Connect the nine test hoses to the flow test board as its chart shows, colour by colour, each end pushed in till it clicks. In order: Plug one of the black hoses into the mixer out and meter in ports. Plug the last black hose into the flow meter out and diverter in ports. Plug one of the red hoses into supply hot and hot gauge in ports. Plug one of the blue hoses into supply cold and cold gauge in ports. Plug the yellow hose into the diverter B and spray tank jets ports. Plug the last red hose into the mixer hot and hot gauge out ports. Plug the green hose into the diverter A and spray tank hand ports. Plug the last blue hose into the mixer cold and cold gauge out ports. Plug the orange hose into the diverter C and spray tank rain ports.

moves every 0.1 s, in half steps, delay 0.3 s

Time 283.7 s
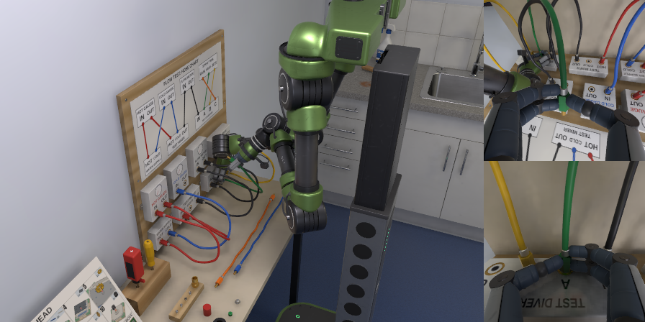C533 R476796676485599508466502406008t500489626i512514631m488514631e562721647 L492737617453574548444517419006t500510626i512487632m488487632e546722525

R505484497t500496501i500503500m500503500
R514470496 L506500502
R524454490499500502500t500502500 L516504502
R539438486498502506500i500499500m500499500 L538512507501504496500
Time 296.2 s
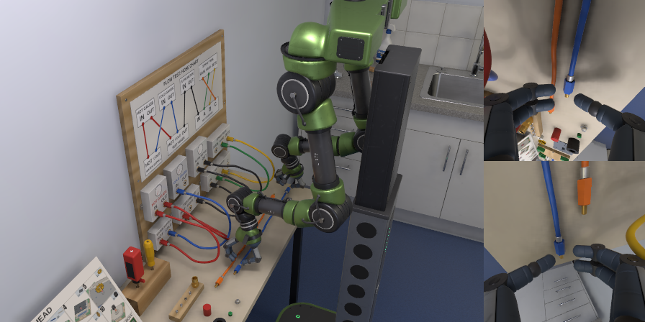C533 R547804676487593534412474539024t500479630i512520630m488520630e614720633 L495804561467593485589526462025t500522629i512480630m488480630e563721528

R499528502495502490500 L499528502496504491500
R499536502493502488500 L499536502495506488500
R498538501495502488500 L499538502495506488500
R498532501496502493500 L500532500
R500522500 L501520498
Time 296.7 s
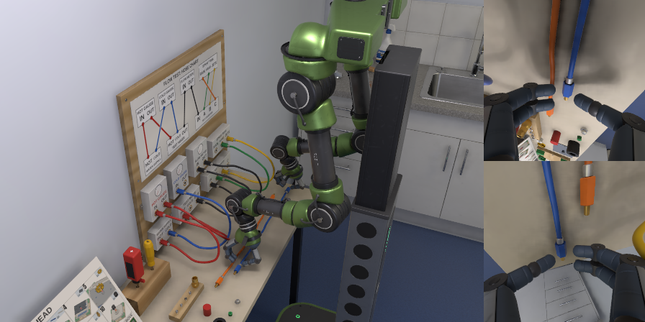C533 R547807676491594532411478540024t500479630i512520630m488520630e610721635 L495807561470594485589522461025t500522629i512480630m488480630e561722530

R502512499 L501512498
R502506499
Rt500499501
Rt500498501 L500504500t500501502
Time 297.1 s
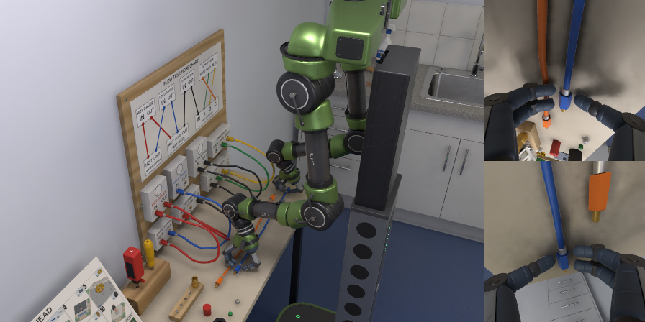C533 R547812677496595530411483541023t500480629i512520630m488520630e606722636 L495812562474595484589517459024t500521629i512480630m488480630e558722532

Rt500497501
Rt500497502 Lt500502503
Rt500496502
R501504498t500503502i500495500m500495500 Lt500497502i500505500m500505500
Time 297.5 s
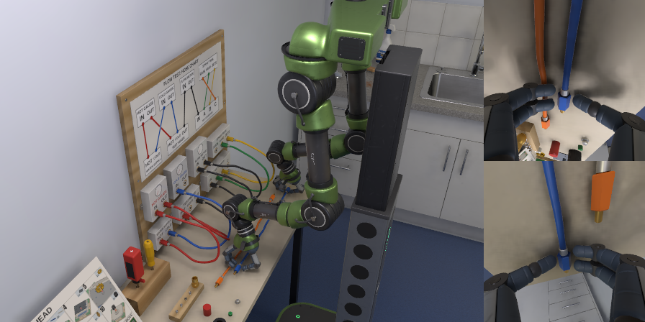C533 R547813676496595530411483541022t500481628i512520630m488520630e606722636 L495813561474595484589517459023t500520628i512480630m488480630e558722532

R501506498 L500506500t500496501
R501508498 L500508500t500496501i500505500m500505500
R498510499t500503501i500495500m500495500 L498510499t500496501i500505500m500505500
R498510501t500503501i500495500m500495500 L498510501t500497501i500505500m500505500
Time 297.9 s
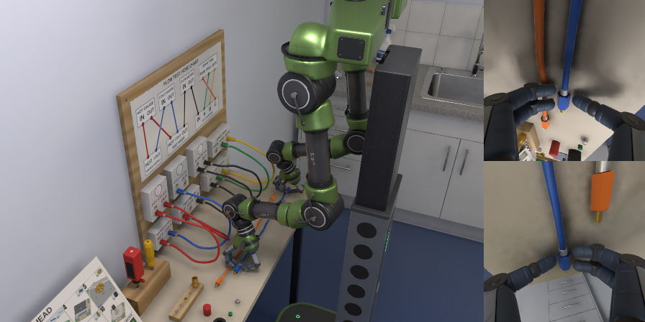C533 R547813676496595530411483541017t500483628i512517630m488517630e606722636 L495813561474595484589517459017t500517629i512483630m488483631e558722532

R498512501t500498501i500501500m500500501 L498510501t500502501i500502500m500500499
Rt500505497i500495497m500495496 L498510501t500494497i500506497m500507497
Rt500512492i500489493m500488492 Lt500487492i500512493m500513493
R498506501t500517489i500484491m500484490 L498506501t500481487i500516490m500518490
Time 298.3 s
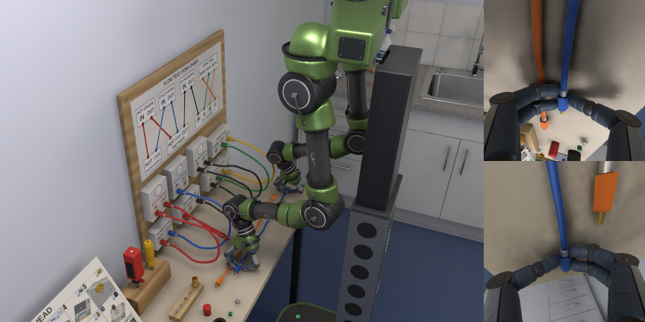C533 R547813676496595530411483541011t500486628i512514631m488515631e606722636 L495813561474595484589517459011t500513628i512486631m488485631e558722532

R498498501i500486492 L498500501i500516491
R500484500503500503500i500486493 L502484501501500504500t500483489
R502464501504498507500 L504464501504502509500
R512446503505496512500t500512494i500487494m500487493 L517440505506506514500t500486492i500515492m500516491
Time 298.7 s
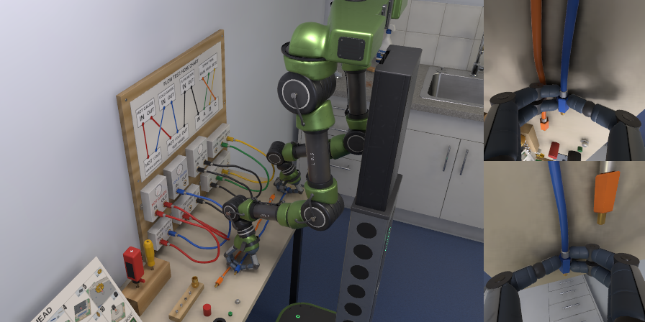C533 R547814676495595530411483541008t500488625i512513629m488514630e606722636 L495813561474595484589518459007t500511625i512487629m488486631e558722532

R523434507504494516500t500509496i500489494m500489494 L535422510508512517500t500490494i500513493m500513492
R533432507502488515500 L553408519510518515500t500490495i500512493m500512493
R536430506501484513500i500488494m500488494 L562400532513522514500t500488493i500514492m500514492
R529432500499478510500 L557396549518524511500t500487492i500515491m500516491
